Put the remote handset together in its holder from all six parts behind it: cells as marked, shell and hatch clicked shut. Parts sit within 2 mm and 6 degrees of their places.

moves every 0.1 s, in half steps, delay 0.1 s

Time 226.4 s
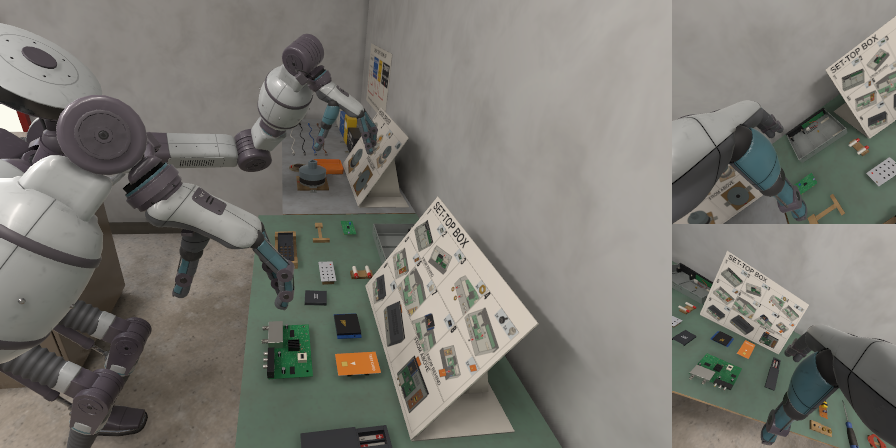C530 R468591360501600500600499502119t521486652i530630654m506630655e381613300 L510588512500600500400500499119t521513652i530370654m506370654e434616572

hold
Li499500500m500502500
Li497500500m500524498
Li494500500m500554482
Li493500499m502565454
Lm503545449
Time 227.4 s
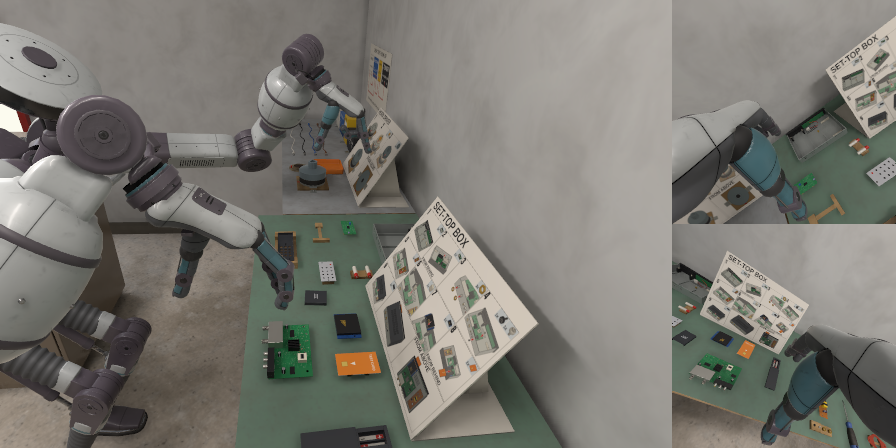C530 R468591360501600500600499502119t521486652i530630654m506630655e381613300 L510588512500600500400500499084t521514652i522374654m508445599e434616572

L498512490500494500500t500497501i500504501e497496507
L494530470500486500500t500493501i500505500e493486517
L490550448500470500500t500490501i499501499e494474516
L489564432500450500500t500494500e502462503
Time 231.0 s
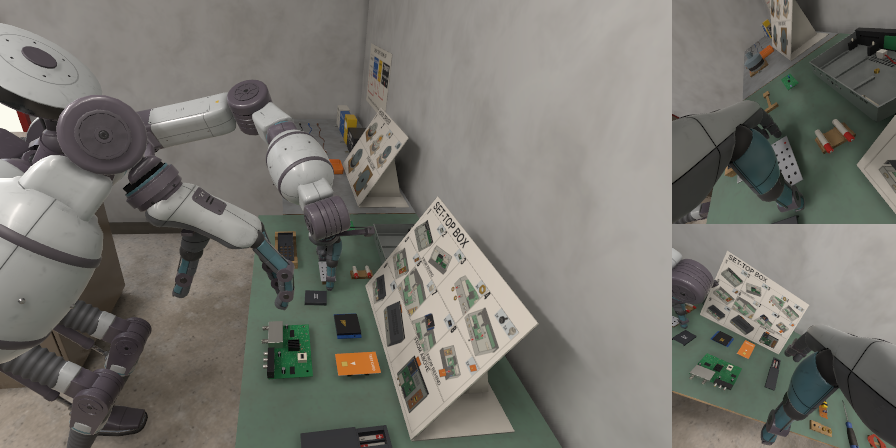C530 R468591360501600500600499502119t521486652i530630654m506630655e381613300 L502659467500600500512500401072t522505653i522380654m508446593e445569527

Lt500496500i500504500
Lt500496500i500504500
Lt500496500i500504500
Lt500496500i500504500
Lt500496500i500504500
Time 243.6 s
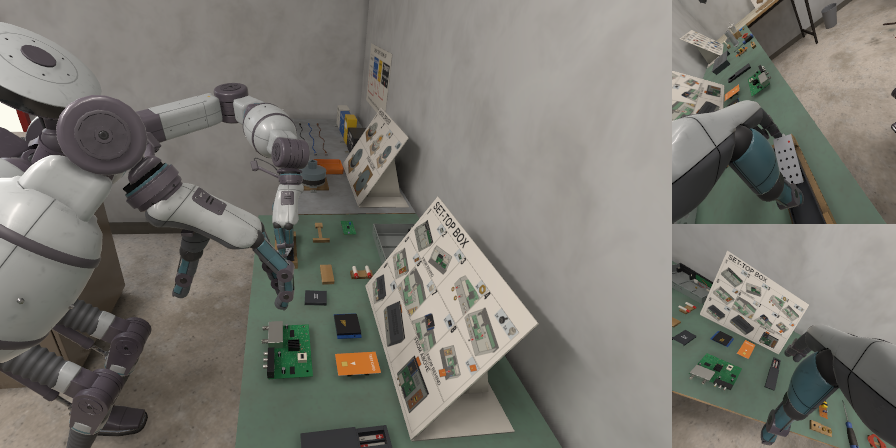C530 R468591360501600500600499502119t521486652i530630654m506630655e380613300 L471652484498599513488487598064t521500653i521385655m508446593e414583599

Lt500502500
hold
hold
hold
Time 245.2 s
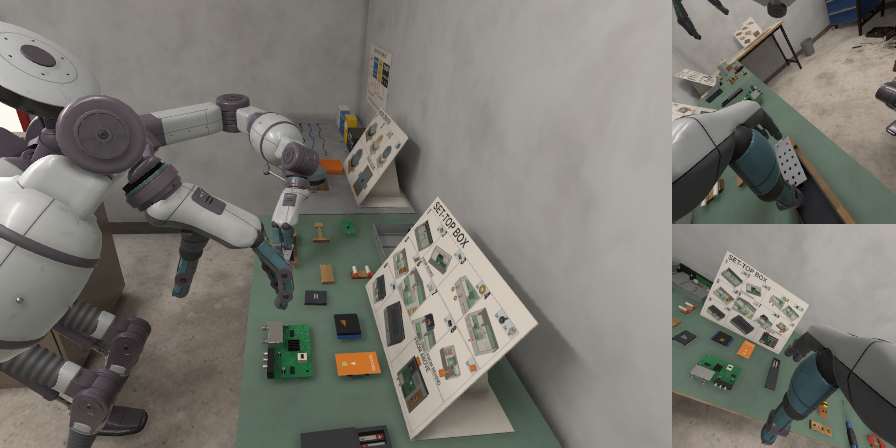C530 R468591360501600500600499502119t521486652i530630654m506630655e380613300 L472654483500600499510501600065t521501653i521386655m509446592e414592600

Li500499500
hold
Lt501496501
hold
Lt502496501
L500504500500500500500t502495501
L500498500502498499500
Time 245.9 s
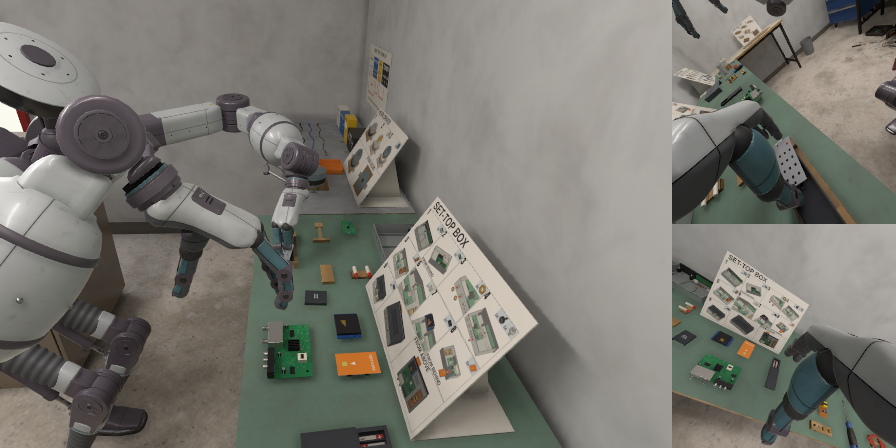C530 R468591360501600500600499502119t521486652i530630654m506630655e380613300 L472654483501600500510500600064t521500653i521385655m509446593e414592600

L500496500504494499500
L500498500503492500500t500499500
L498500501500492500500t499502500
L499504506494496499500
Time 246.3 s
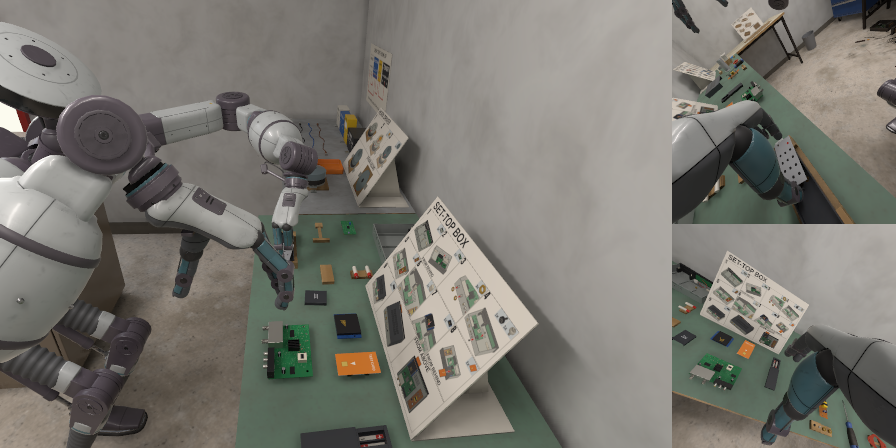C530 R468591360501600500600499502119t521486652i530630654m506630655e380613300 L472654483501600503506497600060t522496654i521385655m509446593e414590600

L500504507493498500500e488506514
L500506507493500500500
L502504506
L501502504497502500500
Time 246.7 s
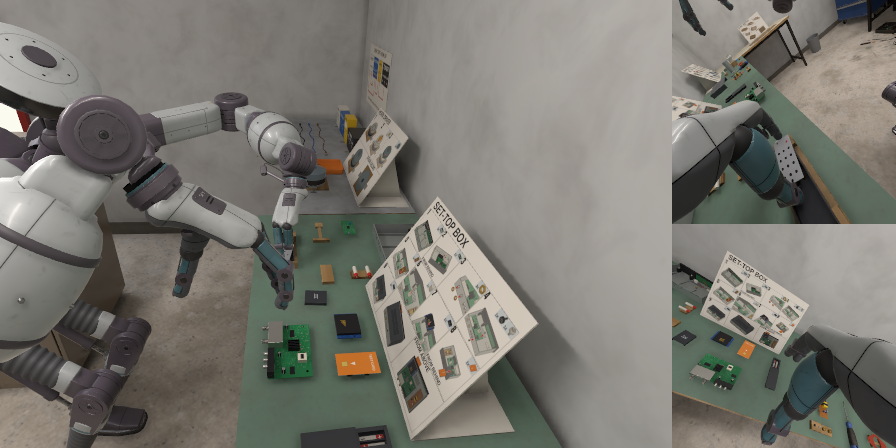C530 R468591360501600500600499502119t521486652i530630654m506630655e381613300 L472655484501600498505502600063t522498654i521385655m509446593e412591602

L500500503
hold
hold
hold
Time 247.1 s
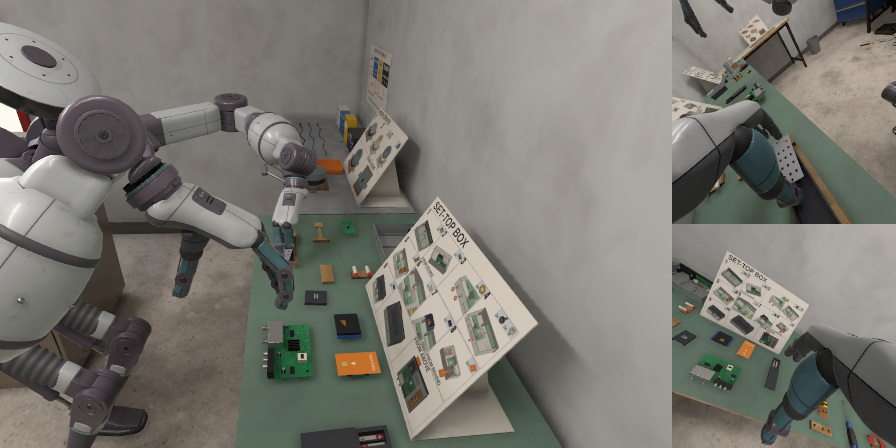C530 R468591360501600500600499502119t521486652i530630654m506630655e381613300 L472655485501600498506502600063t522498654i521385655m509446593e411592603

L500502500498500501500
L499504498496500501500
hold
hold
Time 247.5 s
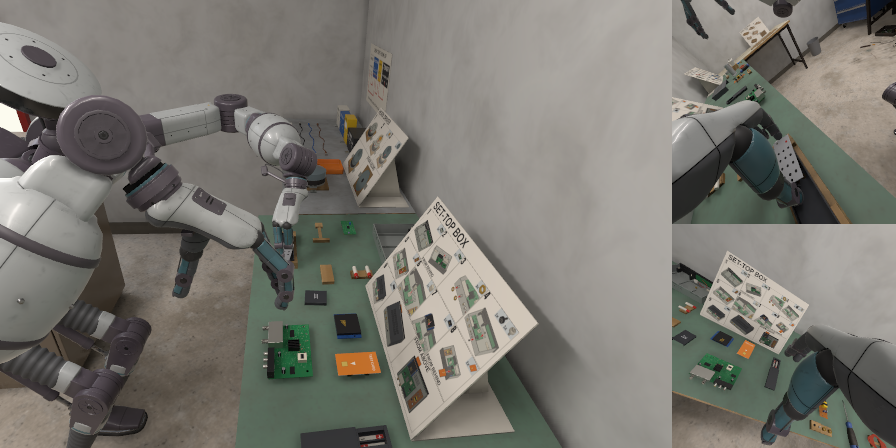C530 R468591360501600500600499502119t521486652i530630654m506630655e381613300 L472655484501600496506504600063t521499654i521385655m509446593e411593603

Lt500500499i500502500
Lt500497500i500505500
Lt500496500i500505500
Lt500494500i500505500
Li500506500
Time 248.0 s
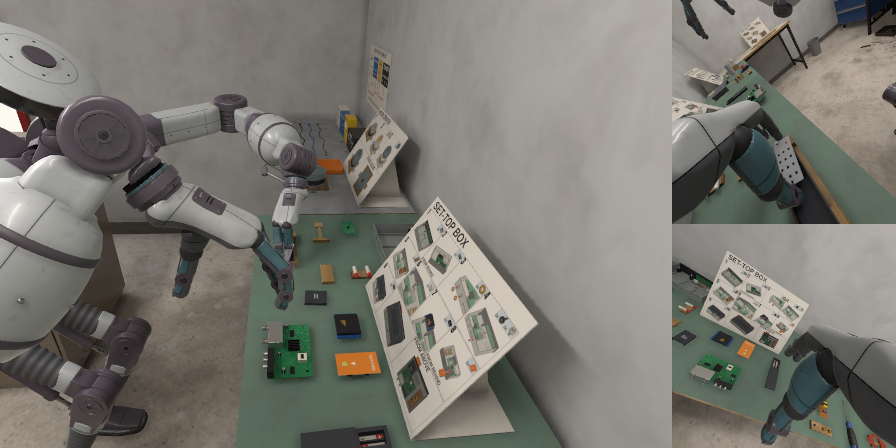C530 R468591360501600500600499502119t521486652i530630654m506630655e381613300 L472655484501600496506504600061t521499653i521389654m509446593e411593603

Lt500495500i500506500
Lt500497500i500502500
Lm500500498
Lm500500497
Lt500495500i500503500m500500497
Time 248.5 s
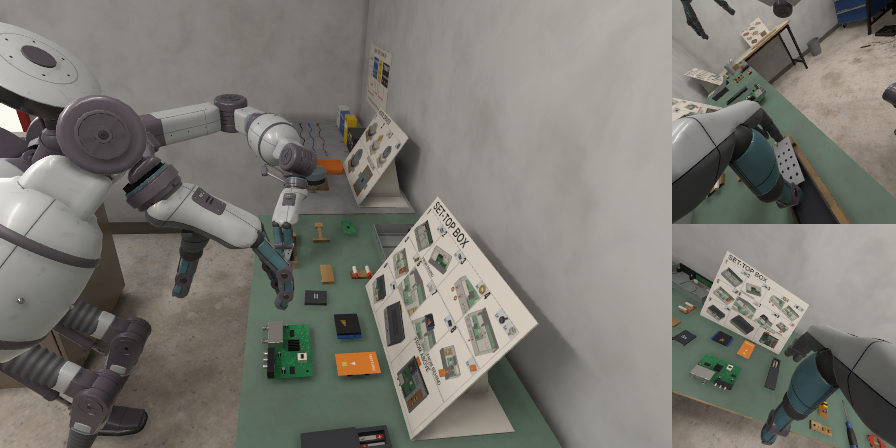C530 R468591360501600500600499502119t521486652i530630654m506630655e381613300 L472655484501600496506504600057t521496653i521392654m509446592e411593603

Lt500495501m500500497
L500500500
L500498500
L500494500499496498500
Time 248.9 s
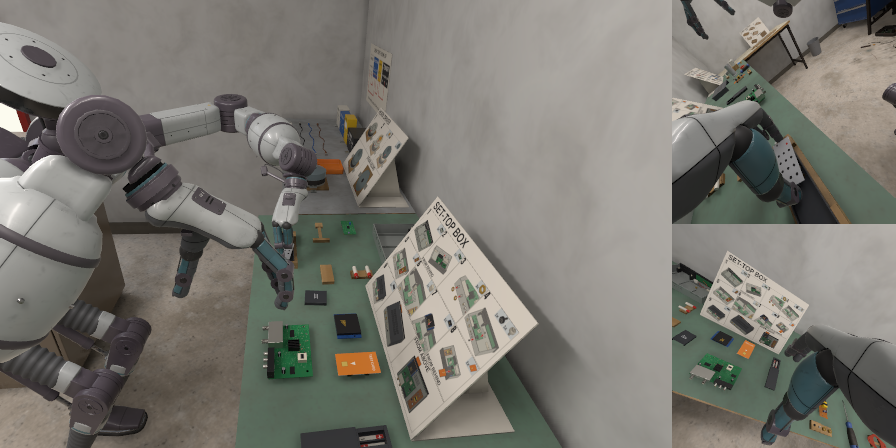C530 R468591360501600500600499502119t521486652i530630654m506630655e381613300 L471655484501600496506504600056t521495653i521393654m509446588e411593603

L500492503499492498500
L500494503499488496500
L498498504500486493500
L498500504500484493500
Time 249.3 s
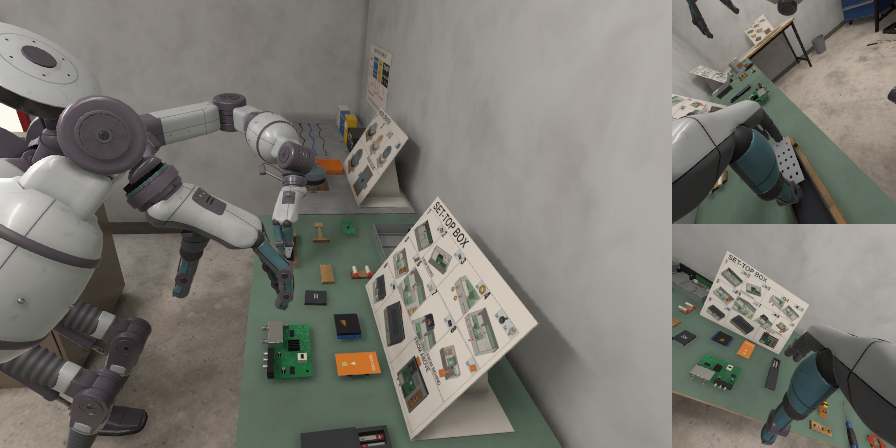C530 R468591360501600500600499502119t521486652i530630654m506630655e381613300 L472654485503600496501504600055t521494654i521393654m509446588e410592604

L499498506500484493500e481486515
L501500504500486493500
L501500504500488493500
L500500503499492496500
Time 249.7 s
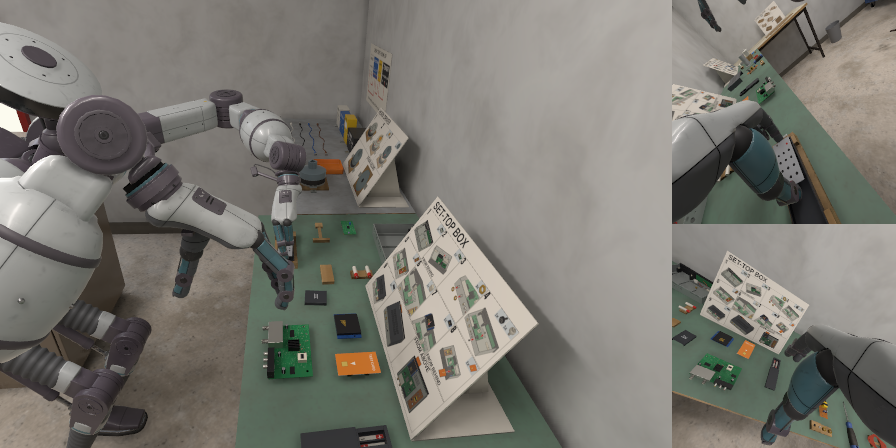C530 R468591360501600500600499502119t521486652i530630654m506630655e381613300 L472654486508600497490504599055t521494654i521393654m509446588e406590607

hold
hold
hold
L500502497501500502500
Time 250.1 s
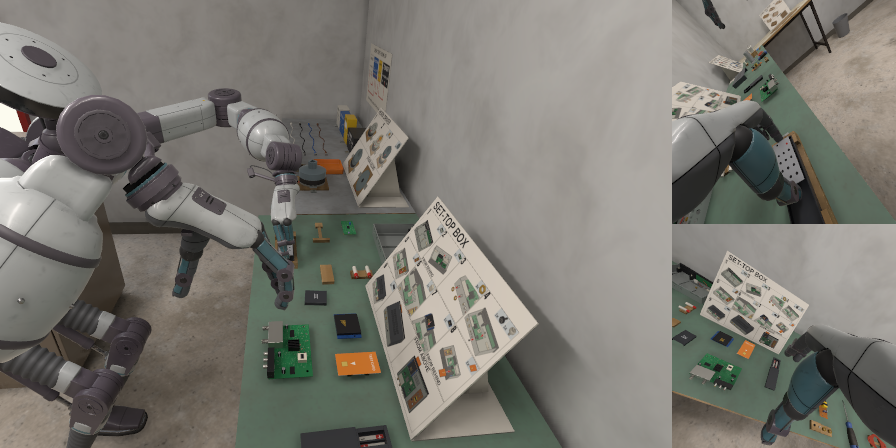C530 R468591360501600500600499502119t521486652i530630654m506630655e381613300 L472654486510599497487504599055t521494654i521393654m509446588e405590608

L500502497502500506500
Li501504501
Lt500498500i501503501
Lt500499500i500501500
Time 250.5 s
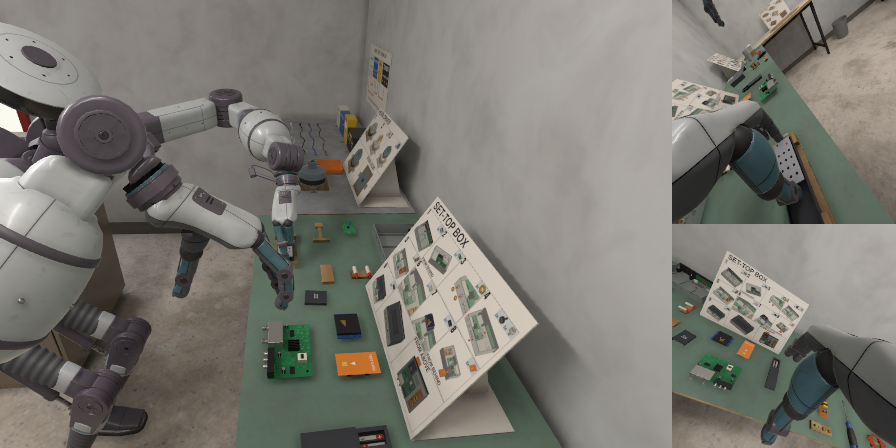C530 R468591360501600500600499502119t521486652i530630654m506630655e381613300 L472654486507600498487503599055t521494654i521393655m509446588e406590607

Lt500501500i499499499
hold
Lt500501500i500499500
Lt500501500i500498500
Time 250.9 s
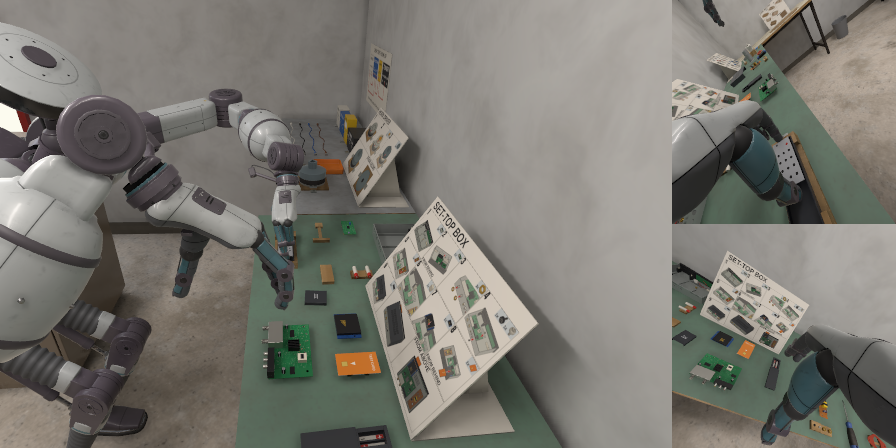C530 R468591360501600500600499502119t521486652i530630654m506630655e381613300 L472654486507600498487503599056t521495654i521392654m509446588e406590607

Lt500503500i500497500
Lt500504500i500496500
Li500495500m500500502
Lm500500503
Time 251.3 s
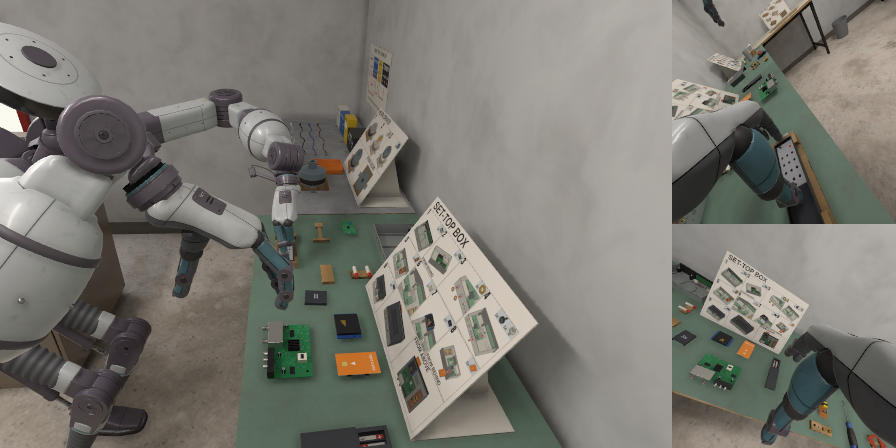C530 R468591360501600500600499502119t521486652i530630654m506630655e381613300 L472654486507600498487503599062t521499654i521388654m509446588e406590607

L500498500t500499500m500500504
L500484500
L500470500t501501500i501498501e499484498
L500462500t500503500i500496501e497478500
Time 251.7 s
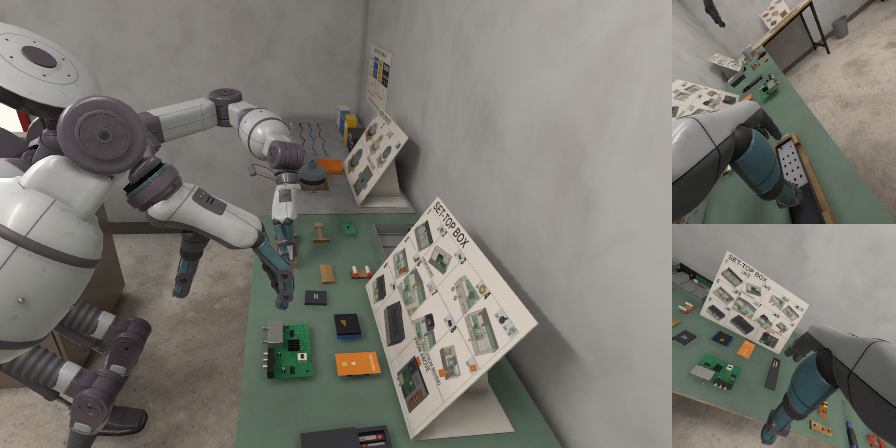C530 R468591360501600500600499502119t521486652i530630654m506630655e381613300 L472653486507600498487503599063t521499653i521385654m509446592e406589607

L500466500t500503500
L500480500i500499500
hold
L500500500
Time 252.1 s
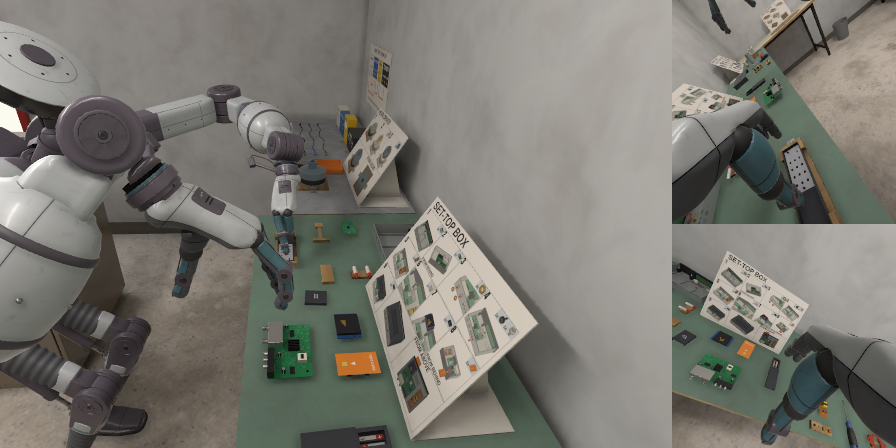C530 R468591360501600500600499502119t521486652i530630654m506630655e380613300 L472647486508600498487503599068t521502653i521382655m509446592e405586607

hold
hold
L514490512
L532480529
L556478549501502502500
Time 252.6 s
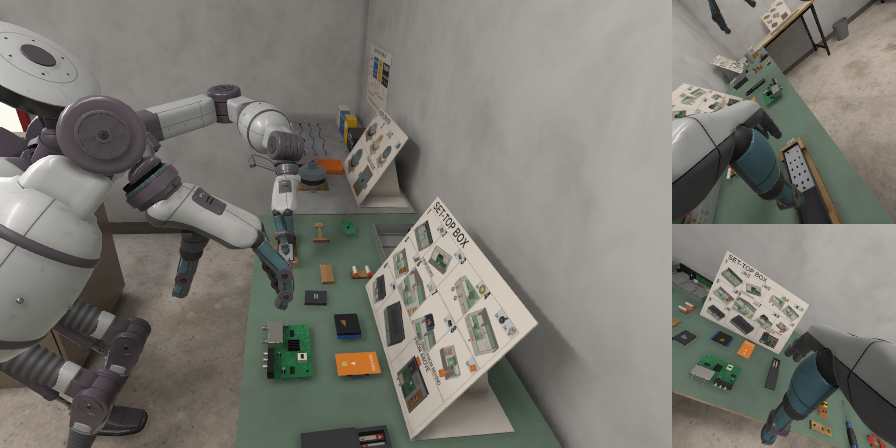C530 R468591360501600500600499502119t521486652i530630654m506630655e380613300 L472646486507600498487503599068t521502653i521382655m509446592e405586607

L574486563502502503500e505504497
L588492573502502506500e508506494
L594496578502500506500e517504486
L594498578503500505500
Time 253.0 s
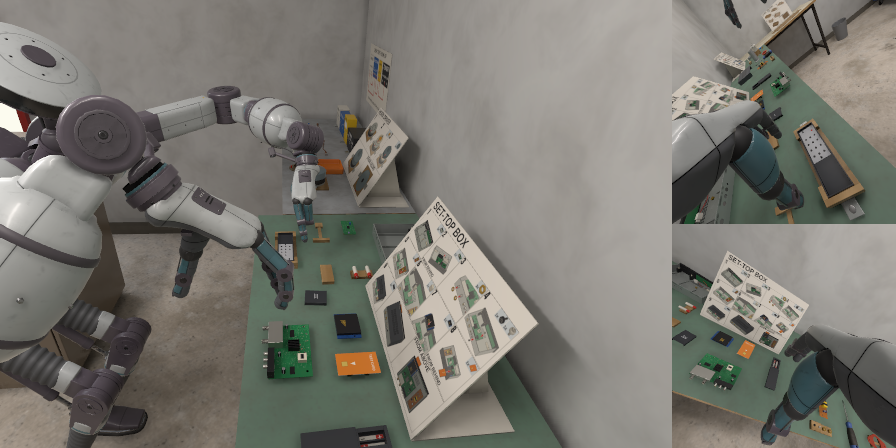C530 R468591360501600500600499502119t521486652i530630654m506630655e380613300 L486643499505600498488503599068t521502653i521382655m509446592e406587607

L591502578503500505500
L588508577503502505500
L586514574e531506471
L575520562504500502500
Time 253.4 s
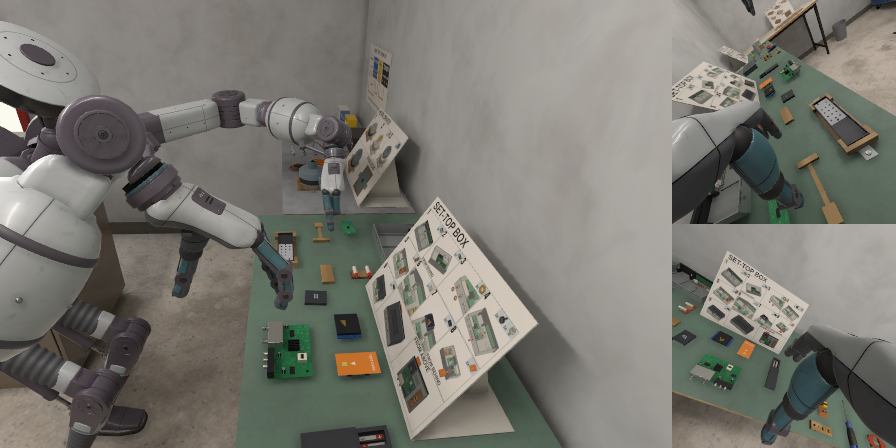C530 R468591360501600500600499502119t521486652i530630654m506630655e380612300 L504643515501600499489501599068t521502653i521382655m509446592e411590603

L560524551
L541526535
L528524522502500499500
L514516510
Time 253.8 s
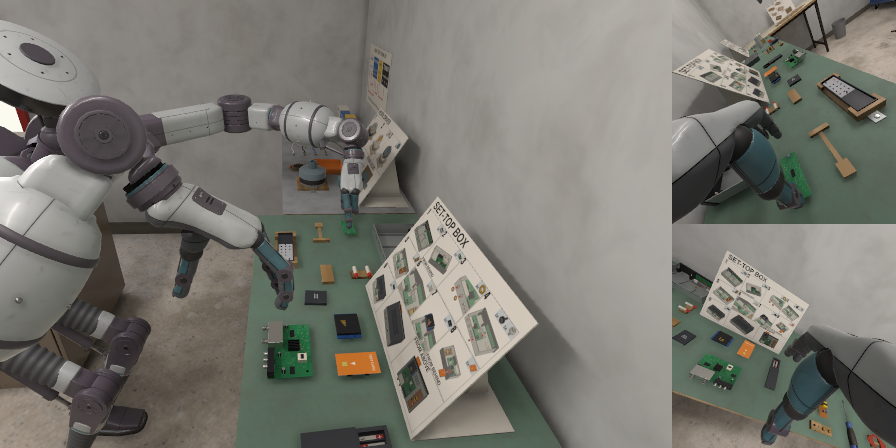C530 R468591360501600500600499502119t521486652i530630654m506630655e380612300 L516648526499600500489500599068t521502653i521382655m509446592e416592598

hold
hold
hold
Re508512501 L500516503
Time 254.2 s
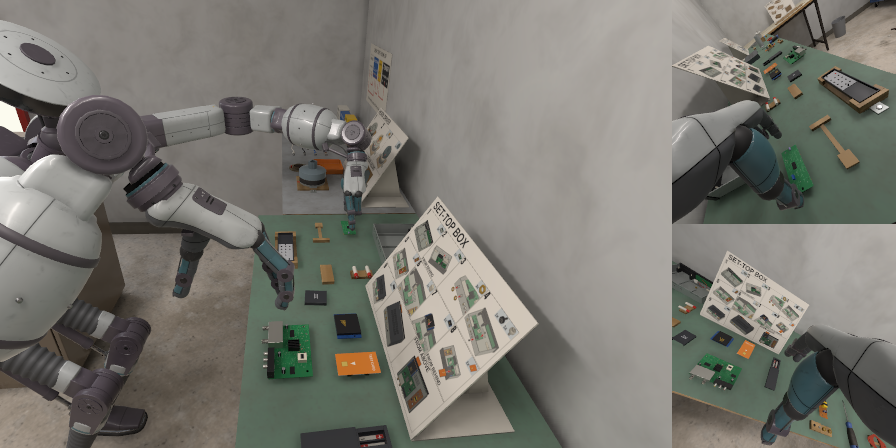C530 R468591360501600500600499502119t521486652i530630654m506630655e380612300 L518650527500600500489500599068t521502653i521382655m509446592e417593597

L500532503
L500544503
L501538502
L498532501
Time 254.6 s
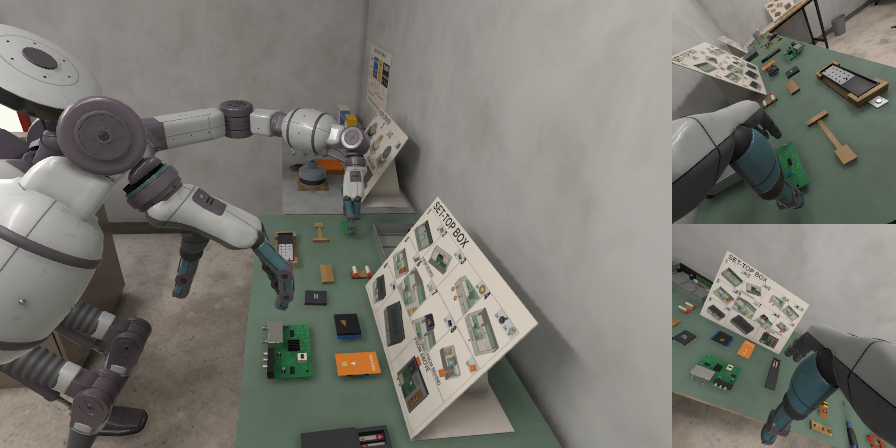C530 R468591360501600500600499502119t521486652i530630654m506630655e381613300 L518655528500600500489500599068t521502653i521382655m509446592e417597598

L499524498
hold
L500506500
hold
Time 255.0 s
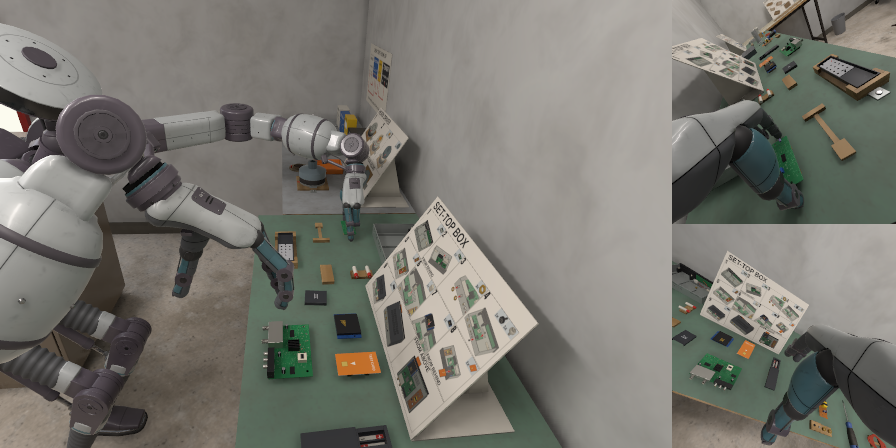C530 R468591360501600500600499502119t521486652i530630654m506630655e381613300 L518660528500600500489500599068t521502653i521382655m509446592e417600597

hold
hold
L502500499t500495501i500505501m500500499
L503500498t500496501i500504501m500501496
Lt500499500i500501500
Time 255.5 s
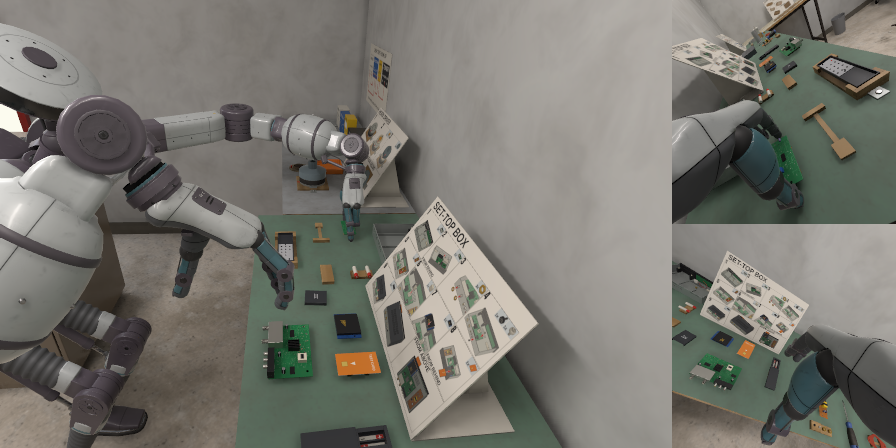C530 R468591360501600500600499502119t521486652i530630654m506630655e381613300 L518660528500600500489500599067t521501654i521382655m509446592e417600598

Lm500500496
Lm500499498
L500500500
L500496500
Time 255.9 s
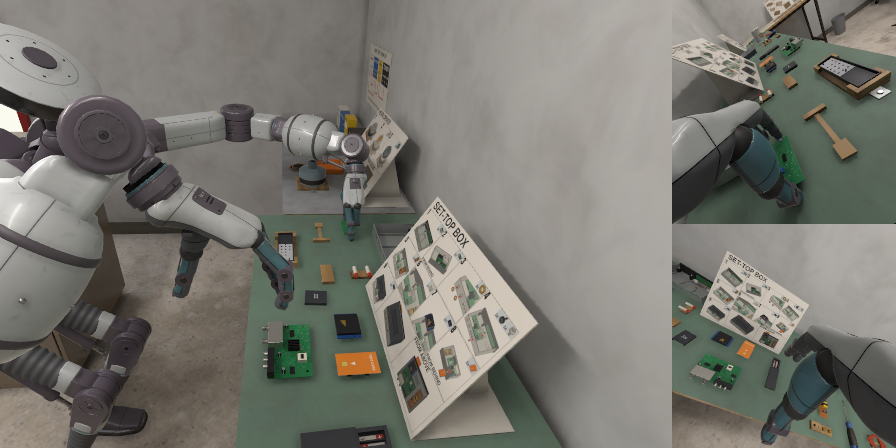C530 R468591360501600500600499502119t521486652i530630654m506630655e381613300 L518660528500600500489500599065t521500654i521383655m509446587e417600597

L500492500e500488500
L500486500m500500501
L500482500
L500480500i500501499m500500506
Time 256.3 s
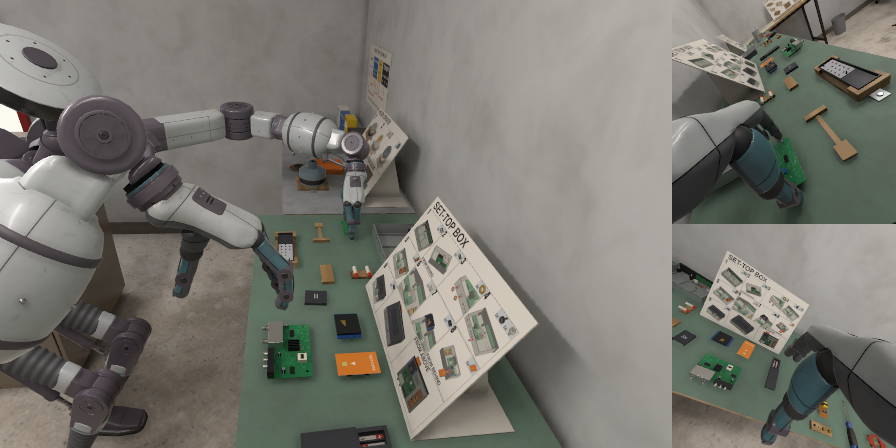C530 R468591360501600500600499502119t521486652i530630654m506630655e381613300 L518658528500600500489500599065t521500654i521383655m509446587e417598597

L500482500t500498499i500503499
L500488500i500504500
Lt500497500i500506500
Lt500494500i500506500
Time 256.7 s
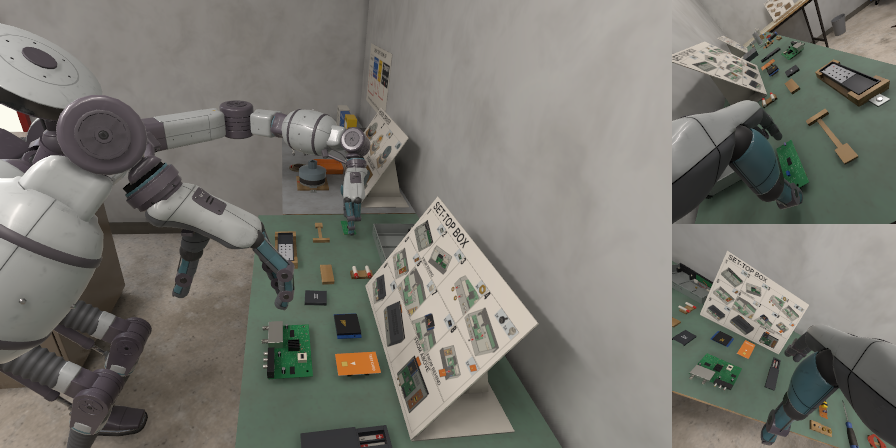C530 R468591360501600500600499502119t521486652i530630654m506630655e381613300 L518655528500600500489500599061t521498653i521387655m509446593e417597597

Li500505500
Lt500495500i500506500
Lt500495500i500506500
L500498500t500502500i500496500
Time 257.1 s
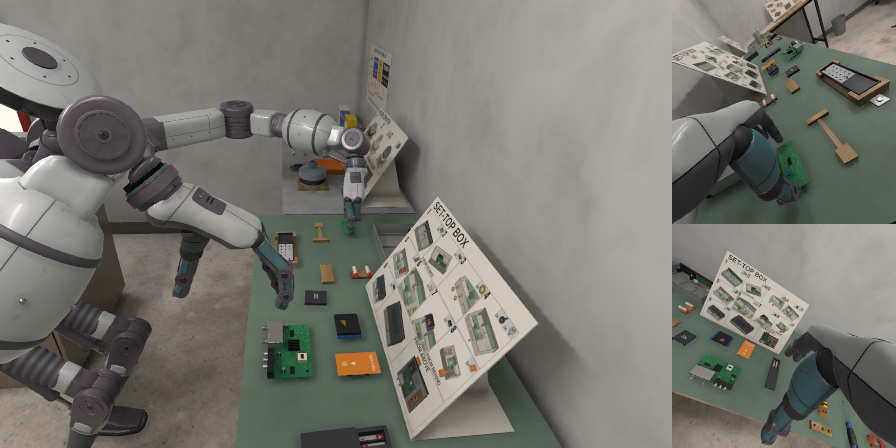C530 R468591360501600500600499502119t521486652i530630654m506630655e381613300 L518655528500600500489500599052t521492653i521394655m509446593e417597597

L500488500t500507500i500490500
L500478500t500511500i500488500
L500474500t500509500i500492500
L500480500500498500500t500505500
